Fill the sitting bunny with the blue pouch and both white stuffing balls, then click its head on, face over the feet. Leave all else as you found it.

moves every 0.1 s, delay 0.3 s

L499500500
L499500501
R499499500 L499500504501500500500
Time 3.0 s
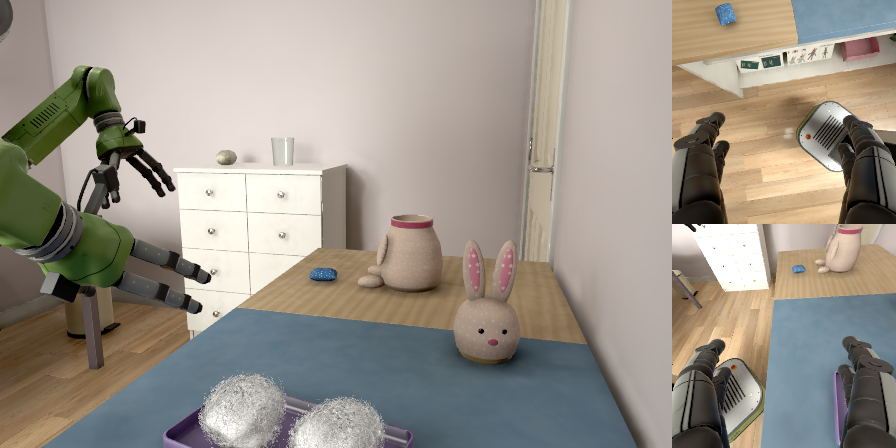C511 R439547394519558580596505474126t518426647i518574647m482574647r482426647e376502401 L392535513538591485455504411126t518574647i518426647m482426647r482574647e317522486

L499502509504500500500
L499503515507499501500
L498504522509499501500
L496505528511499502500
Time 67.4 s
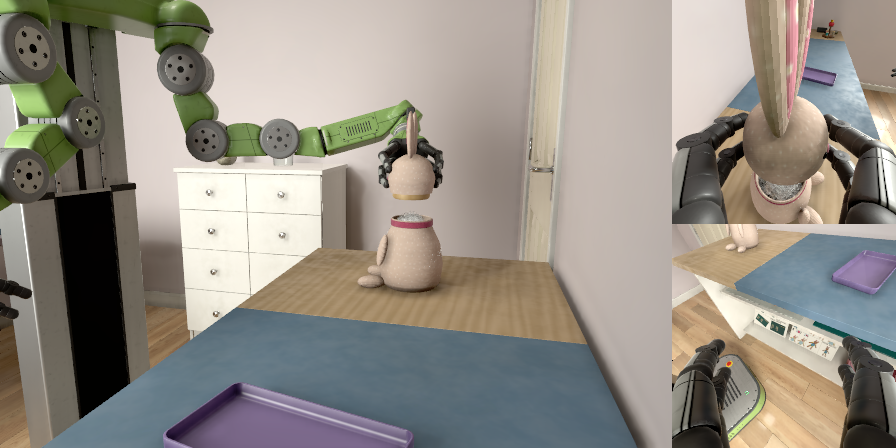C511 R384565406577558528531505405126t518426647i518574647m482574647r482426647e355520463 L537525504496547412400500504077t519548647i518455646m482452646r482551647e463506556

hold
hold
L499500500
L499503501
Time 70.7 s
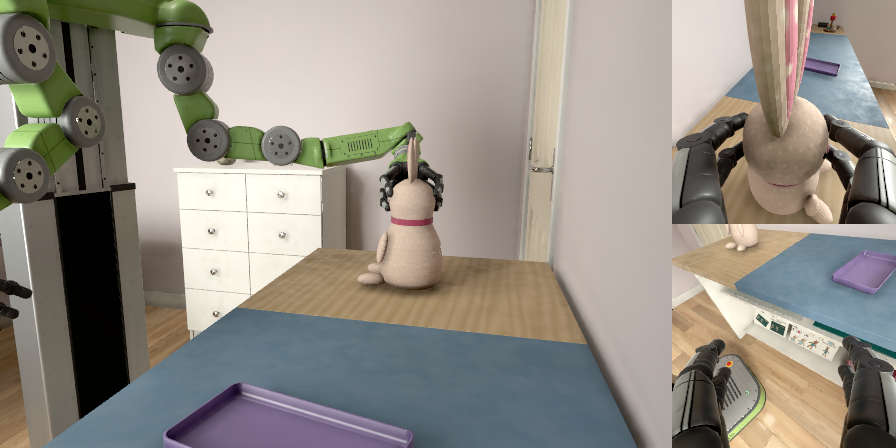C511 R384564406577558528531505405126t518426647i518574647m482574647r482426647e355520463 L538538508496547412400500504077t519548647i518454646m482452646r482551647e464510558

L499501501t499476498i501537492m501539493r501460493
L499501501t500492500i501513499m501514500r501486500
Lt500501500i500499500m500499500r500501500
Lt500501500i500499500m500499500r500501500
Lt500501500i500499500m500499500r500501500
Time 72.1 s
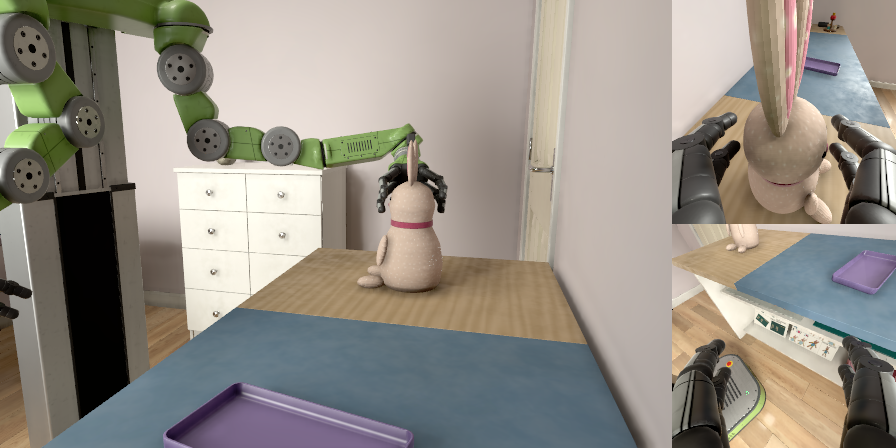C511 R384564406577558528531505405126t518426647i518574647m482574647r482426647e355520463 L538539508496547412400500504105t519561647i518439647m482439647r482564647e464511558

L499495511t500503500i500497500m500497500r500503500
L500492521501500500500t500508500i500492500m500492500r500508500
L500489530502500500500r500507500
L501487537503500500500
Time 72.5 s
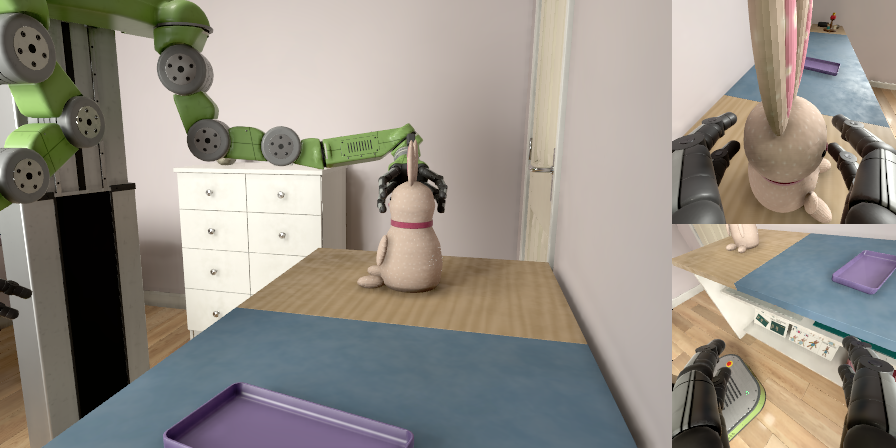C511 R384564406577558528531505405126t518426647i518574647m482574647r482426647e355520463 L538538508496547412400500504106t519561647i518439647m482439647r482561647e464511558

L501486540504500500500
L501485540505500500500
L501485539506501500500
L500486534506501499500
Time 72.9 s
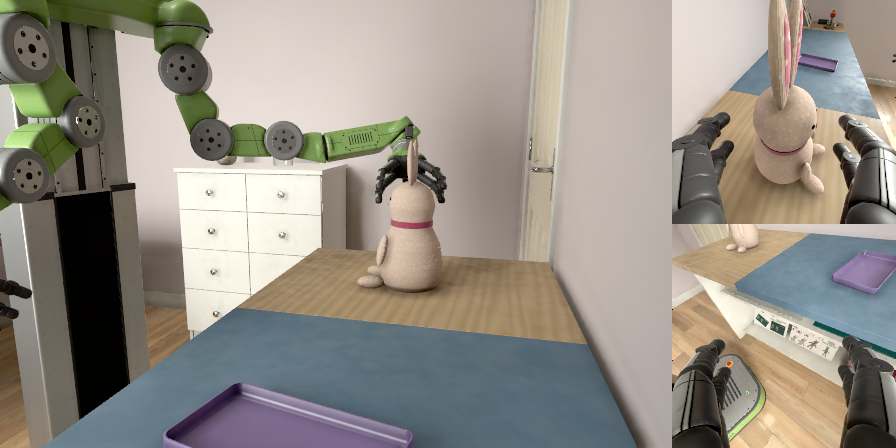C511 R384564406577558528531505405126t518426647i518574647m482574647r482426647e355520463 L539535520497549413400500504122t519569647i518431647m482431647r482569647e465507563

L500489528506500499500
L499494516504500500500
L499497505
L499499500
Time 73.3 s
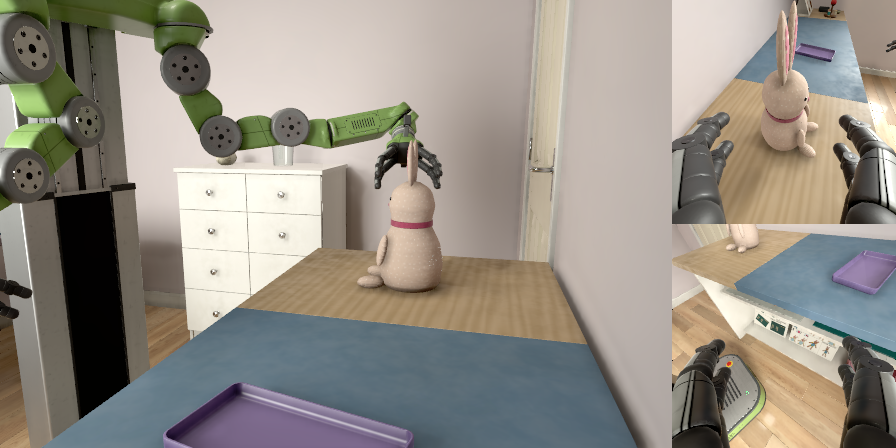C511 R384564407577558528531505405126t518426647i518574647m482574647r482426647e355520463 L540529537497556417400500504122t519569647i518431647m482431647r482569647e467499569

hold
hold
hold
L498499499
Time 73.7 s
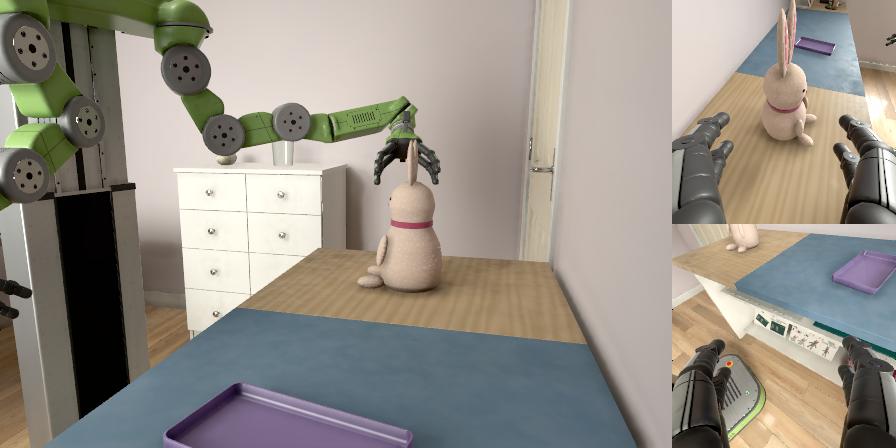C511 R384564407577558528531505405126t518426647i518574647m482574647r482426647e355520463 L540528541497559419400500504122t519569647i518431647m482431647r482569647e468496571

hold
L498498499
hold
L498499500
hold
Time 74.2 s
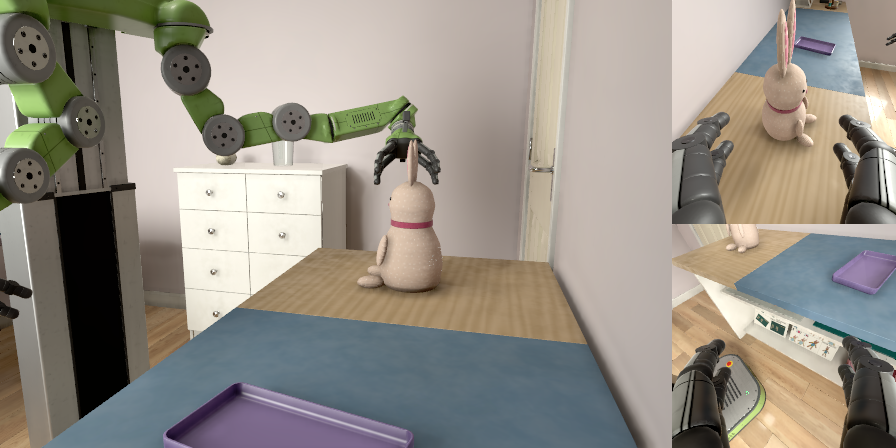C511 R384564407577558528531505405126t518426647i518574647m482574647r482426647e355520463 L540527541497559419400500504122t519569647i518431647m482431647r482569647e468496571

hold
hold
hold
hold
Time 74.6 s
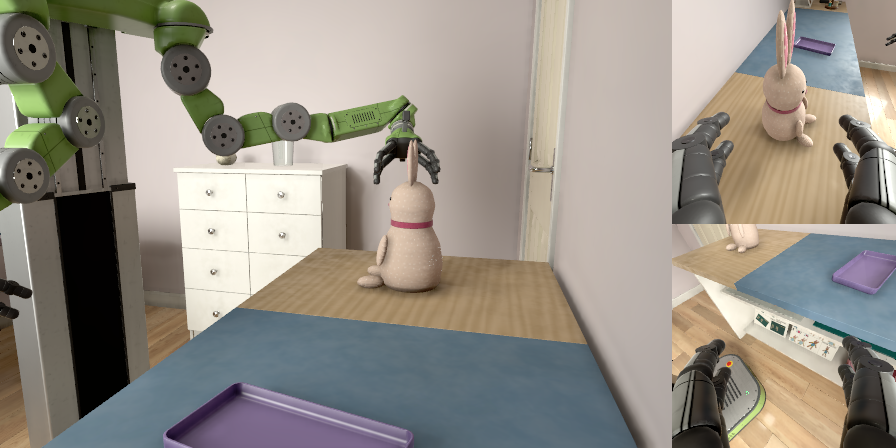C511 R384564406577558528531505405126t518426647i518574647m482574647r482426647e355520463 L539527541497559419400500504122t519569647i518431647m482431647r482569647e468496571

hold
hold
hold
hold
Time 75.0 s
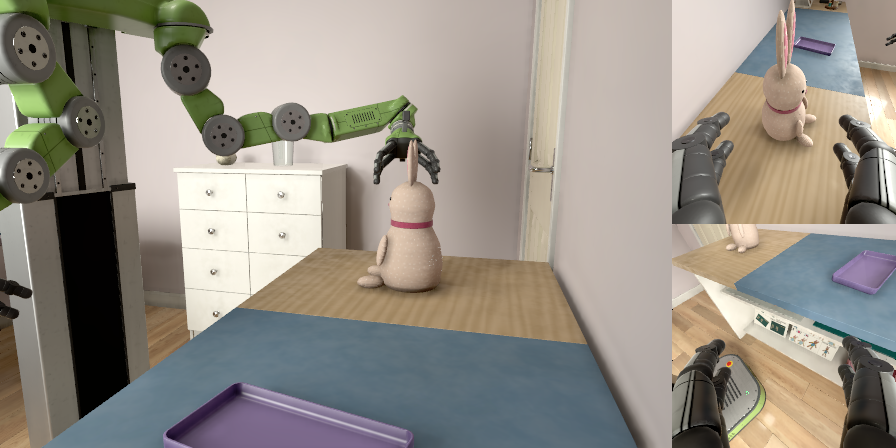C511 R384564407577558528531505405126t518426647i518574647m482574647r482426647e355520463 L539527541497559419400500504122t519569647i518431647m482431647r482569647e468496571

done
